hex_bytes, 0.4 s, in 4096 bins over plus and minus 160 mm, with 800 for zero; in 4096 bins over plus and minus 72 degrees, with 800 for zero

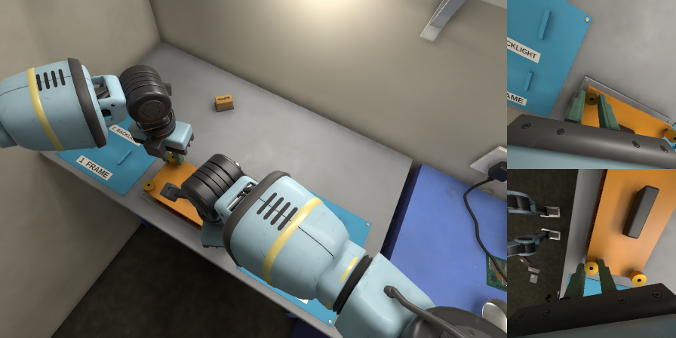R -38 570 154, -1 100 -2, 6 2 100, 24. L -160 571 319, 1 100 0, 96 -1 -27, 24. Base. Camera 624, 4 89 46, 100 -4 0

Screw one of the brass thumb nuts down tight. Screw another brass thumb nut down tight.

800800800800800800E7B8068027F780A7FD7FCAD4800800800
